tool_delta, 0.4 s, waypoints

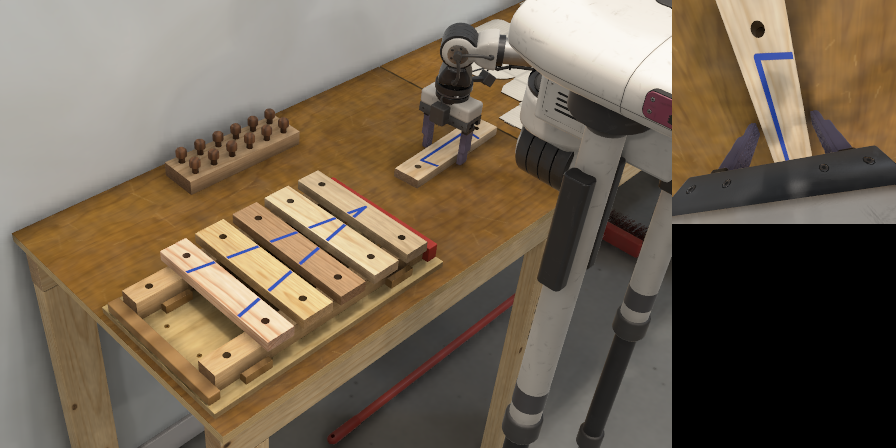R 251 975 1455, 0 100 1, 74 1 -67, 72. Base. Camera 994, 3 63 78, 100 -4 0

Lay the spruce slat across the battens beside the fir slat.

R500500501499500500472 B500500500
